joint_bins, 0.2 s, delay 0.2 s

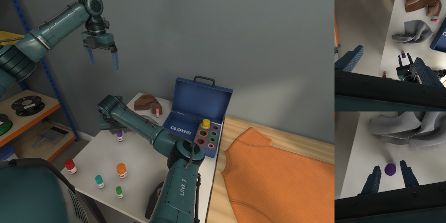R joints 71 0 -79 82 55 -85 48, 479 119 63, 29 18 -94, 52 -86 0, 42. L joints 103 21 -71 44 82 -115 24, 595 229 309, 0 0 -100, 0 -100 0, 110. Torso joints 363. Base. Camera 78 -235 605, 73 24 -64, 35 -93 5

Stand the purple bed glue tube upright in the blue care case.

128 128 129 127 130 128 127 88 128 128 128 128 128 128 128 255 128 128 128 128
